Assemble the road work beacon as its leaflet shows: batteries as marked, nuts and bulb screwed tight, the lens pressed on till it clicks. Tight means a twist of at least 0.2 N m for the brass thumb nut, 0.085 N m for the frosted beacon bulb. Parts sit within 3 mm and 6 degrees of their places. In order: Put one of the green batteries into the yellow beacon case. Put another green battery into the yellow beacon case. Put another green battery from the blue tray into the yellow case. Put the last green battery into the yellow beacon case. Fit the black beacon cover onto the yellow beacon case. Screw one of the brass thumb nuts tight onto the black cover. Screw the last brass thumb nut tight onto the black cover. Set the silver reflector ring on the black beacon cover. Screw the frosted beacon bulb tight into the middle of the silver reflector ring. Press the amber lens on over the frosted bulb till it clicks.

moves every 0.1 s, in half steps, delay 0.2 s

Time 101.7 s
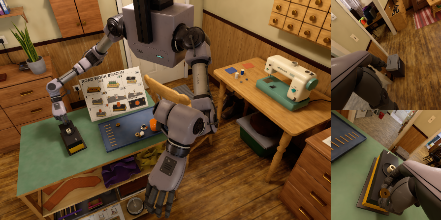C540 R329737516501600502517502402018t515530624i522564625m505563625r488541558l473538553e384655578 L492644336500600500557500582096t515512623i526395624m505394625r484394622l460398603e531650409

R500500500497586503500
R498500499499582502500t504525491i499488496m500488495r500501499l500501499
R498500499499582502500
R498500499501584502500
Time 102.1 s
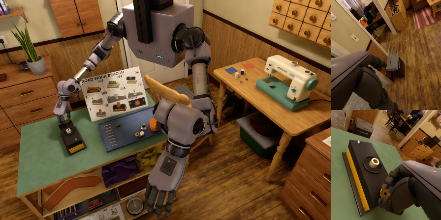C540 R329737516501600501455501411018t514530624i522564625m505563625r488542556l473539552e394656588 L492644336500600500557500582096t515512623i526395624m505394625r484394622l460398603e531650409

R499500498501590502500
R498500499501600502500t503524491i499489496l500501499
R498500499501606502500
R498500499502612501500
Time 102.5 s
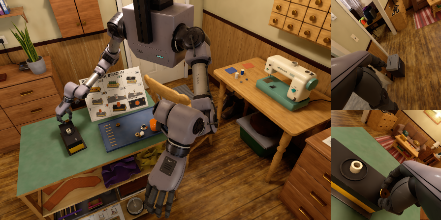C540 R329737516501600499410501455018t515530624i522564625m505563625r488542556l472540551e406666583 L492644336500600500557500582096t515512623i526395624m505394625r484394622l460398603e531650409

R498500501502614501500t504524491
R498500501502616501500
R498500501504616499500t504526491i499488497
R498500501504614499500
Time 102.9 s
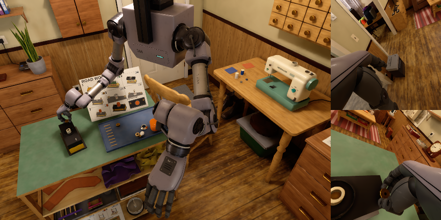C540 R329738516500600498406501535018t515530624i522564625m505563625r488542556l472540550e412677564 L492644336500600500557500582096t515512623i526395624m505394625r484394622l460398603e531650409

R498500501504616499500
R500500500504602499500
R500500500503562497500t505524491i499490496m500489495
R501500502501526498500t505522492i499491497m500489496
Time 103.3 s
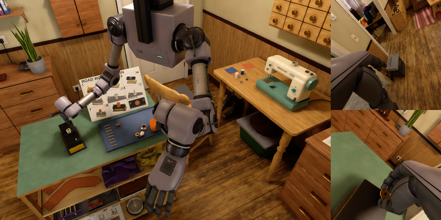C540 R329737516499600499458501591018t514530624i522563625m505563625r488542556l472540550e405678543 L492644336500600500557500582096t515512623i526395624m505394625r484394622l460398603e531650409

Rt505521493m500490496
hold
R500500500t504523492i499490497m500489496
R500500500502500499500t504522492m500490496
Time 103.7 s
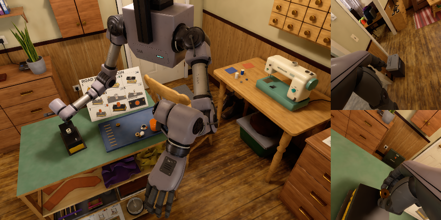C540 R329737516500600499468501595019t515530624i522564625m505563625r488542556l472540550e403677540 L492644336500600500557500582096t515512623i526395624m505394625r484394622l460398603e531650409

Rt502511497i500495499m500495498
R500500500500498500500t500499500i500499500m500500499
R500500500500492500500i500501500m500501500
R500500500500486500500t500499500
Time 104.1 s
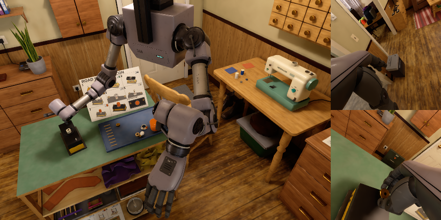C540 R329737516500600500468500595020t515529624i522564625m505564625r488542556l472540550e403677539 L492644336500600500557500582096t515512623i526395624m505394625r484394622l460398603e531650409

R500500500500460500500i500501500m500501500
R500500500500422500500t500499500i500501500m500501500
R502502501500394500500t500495500i500505500m500505500r500500501l500500501
R502500501500386500500t500491500i501508500m500508500r500499505l500499504
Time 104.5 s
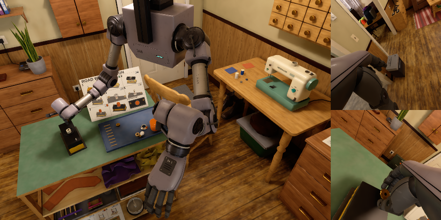C540 R329737515500600500442500581024t515527624i522566625m505566625r488542556l472540550e407679546 L492644336500600500557500582096t515512623i526395624m505394625r484394622l460398603e531650409

R500498500498386501500t500494500i501506500m500506500r500499505l501497505
R500498500498386501500r500499505l501498506
R501500502498386501500r500499505l500499505
R500500500498388501500r500499504
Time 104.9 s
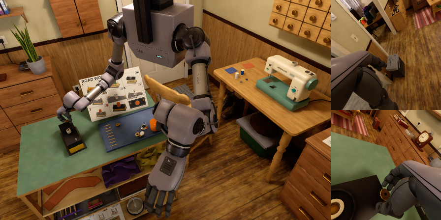C540 R329738516500600501401500513038t515520624i523573625m505573625r488541561l473538556e412675569 L492644336500600500557500582096t515512623i526395624m505394625r484394622l460398603e531650409

R500498500498390499500r500499503l500500502
R500498500498396499500
R498498501498406499500t500501500
R499498502498412499500
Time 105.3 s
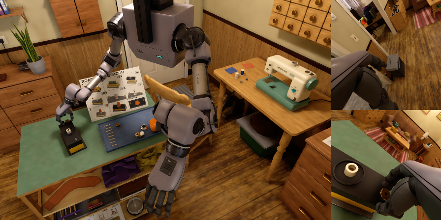C540 R329738516500600501420501440038t515520624i523573625m505573625r489540565l473538559e404664585 L492644336500600500557500582096t515512623i526395624m505394625r484394622l460398603e531650409

R499498502498416499500
R498498501498416499500
R498498499499416498500
R498496499499414498500t500501500i500499500m500499500
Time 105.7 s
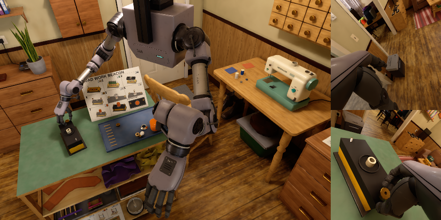C540 R329738516499600501470501405037t515521624i523573625m505573625r489540566l473538559e391655587 L492644336500600500557500582096t515512623i526395624m505394625r484394622l460398603e531650409

R499496498499404498500t500503500
R499496498499394498500t500509499i500496500m500496499r500500499l500500499
R499498498499390496500t500501500i500499500m500499500r500500501l500500501
R499498498499384496500
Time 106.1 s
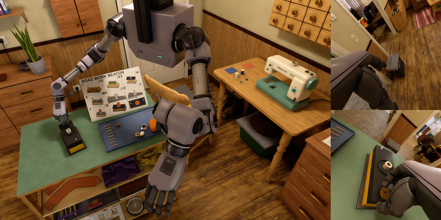C540 R329738516498600501536501407032t515524624i523571625m505571625r489540565l473538559e382656573 L492644336500600500557500582096t515512623i526395624m505394625r484394622l460398603e531650409

R501498498501384498500r500500501l500500501
R503498495503388497500t499500500i500499500m500499500
R505496495503422497500t500505500i500495500m500495500
hold
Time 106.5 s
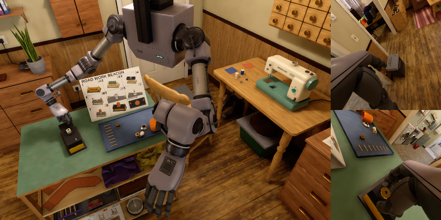C540 R329738516499600499592501462033t515523624i523571625m505571625r489540566l473538560e375658543 L492644336500600500557500582096t515512623i526395624m505394625r484394622l460398603e531650409

Rt500505500i500495500m500495500
Rt500504500i500495500m500495500
Rt500502500i500499500m500499500
Rt501511497i500495498m500496498r500500498l500500498
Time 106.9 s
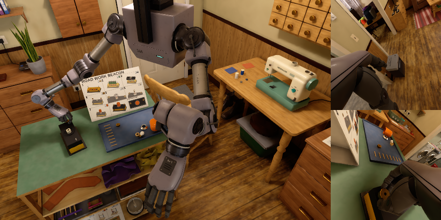C540 R329737516500600500597500475022t515528625i522565626m505565625r489540566l473538560e374657538 L492644336500600500557500582096t515512623i526395624m505394625r484394622l460398603e531650409

Rt502522493i499491497m500492496r500500497
R500500500500504500500t503528489i499487495m500489494r500500497l500500497
R502500499500512500500t503526490i499488496m500489495r500500497
R500500500500546500500t503527490i499486496m500488496r500500497l500500498
R500500500500584500500r500500497l500500498
